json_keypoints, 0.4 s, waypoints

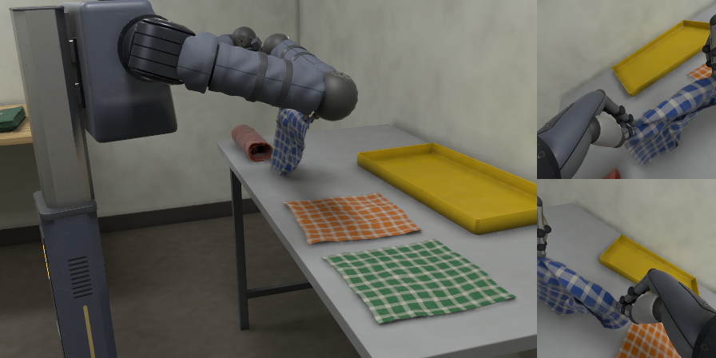R 522 35 209, 2 22 -97, 100 -9 0, 0, tips 14 42 125, 23 44 124, 7 51 126, -10 43 56, -22 42 51. L 559 230 209, -5 -21 -98, -96 28 -1, 0, tips 15 -39 124, 25 -51 126, 6 -51 124, -10 -43 56, -22 -41 51. Base. Camera -224 -1229 530, 42 85 -32, 89 -45 -4
{"right": {"points": [519.2, 8.5, 326.1, 512.2, 36.3, 209.2, 532.1, 34.4, 209.2], "thumb": [14.3, 42.0, 124.6], "index": [23.3, 44.0, 123.5], "middle": [6.5, 51.4, 125.8], "ring": [-9.7, 43.3, 55.6], "little": [-22.0, 41.7, 51.0]}, "left": {"points": [565.1, 254.9, 326.0, 549.3, 232.8, 208.7, 568.5, 227.3, 208.9], "thumb": [15.2, -39.4, 124.5], "index": [24.5, -50.5, 125.8], "middle": [6.3, -50.9, 123.6], "ring": [-10.1, -43.3, 55.6], "little": [-21.8, -41.4, 50.7]}, "base": [0.0, 0.0, 0.000]}

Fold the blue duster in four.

{"right": {"points": [442.8, 23.9, 366.9, 435.0, 51.4, 250.0, 454.9, 49.5, 249.9], "thumb": [20.8, 82.9, 100.1], "index": [16.1, 28.3, 114.6], "middle": [3.6, 30.3, 111.9], "ring": [-9.8, 43.6, 55.5], "little": [-21.4, 40.9, 51.2]}, "left": {"points": [489.4, 269.2, 367.0, 472.5, 246.9, 249.9, 492.1, 241.1, 249.9], "thumb": [20.9, -80.1, 100.3], "index": [16.6, -28.9, 114.6], "middle": [4.4, -34.5, 114.2], "ring": [-10.2, -43.6, 55.4], "little": [-21.4, -41.4, 50.7]}, "base": [0.0, 0.0, -0.001]}
